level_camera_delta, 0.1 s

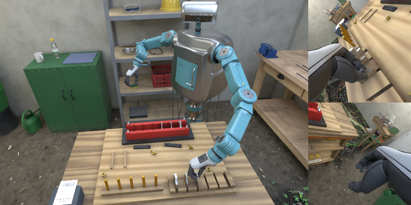R -178 690 1277, 0 100 0, -82 0 -58, 40, tips 15 19 124, 21 74 126, 4 74 125. L 171 779 559, 0 100 0, 100 0 9, 2, tips 15 -38 125, 21 -55 126, 4 -55 126. Base. Camera 1716, -2 56 83, 100 3 0

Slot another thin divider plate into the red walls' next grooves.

R500500500500500500501t500500500i500499500m500500500 L500501500500500500498t502486495i499509497m500502498 B500500500
